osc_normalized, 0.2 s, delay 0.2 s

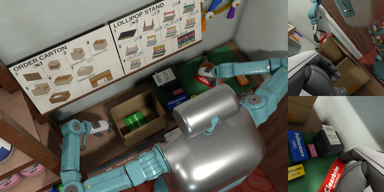R 376 -260 147, -1 -10 -100, 89 44 -5, 96, tips 15 -19 120, 21 111 122, 4 110 125. L 335 337 212, 0 -7 -100, -3 100 -7, 24, tips 15 -27 124, 21 -66 125, 4 -66 125. Base. Camera -220 329 1648, 40 -16 -90, -46 -89 -5

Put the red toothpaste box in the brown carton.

[-0.066, -0.335, -0.111, -0.035, -0.013, -0.212, -1.00, 0.000, 0.000, 0.000, 0.000, 0.000, 0.000, 0.000, 0.000, 0.000, 0.000, 0.000, 0.000, 0.000, 0.000, 0.000, 0.50, 0.000, 0.000, 0.000, 0.000, 0.000, 0.000, 0.000, 0.000, 0.000, 0.000, 0.000, 0.000]
